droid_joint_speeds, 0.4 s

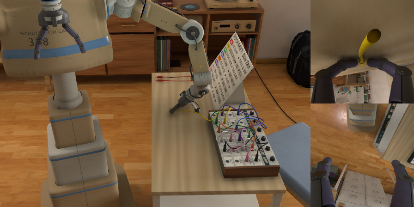R joints 142 -12 -95 79 -84 52 92, 284 10 1239, 0 0 -100, 0 100 0, 126, tips 0 -74 146, 0 74 147. L joints 47 64 -124 65 -42 34 -138, 41 490 741, -48 -39 -79, 62 -79 1, 17, tips 0 17 130, 0 -16 130. Torso joints 579. Base. Camera 1354 27 1732, -79 22 -57, 28 96 -2

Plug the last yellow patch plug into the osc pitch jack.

[0.00, 0.00, 0.00, 0.00, 0.00, 0.00, 0.00, 0.00, 0.000, 0.000, 0.000, 0.000, 0.000, 0.000, 0.00, 0.00, 0.00, 0.00, 0.00, 0.00, 0.00, 0.94, 0.000, -0.013, -0.001, 0.000, 0.011, -0.001, 0.000, 0.000, 0.000, 0.000]
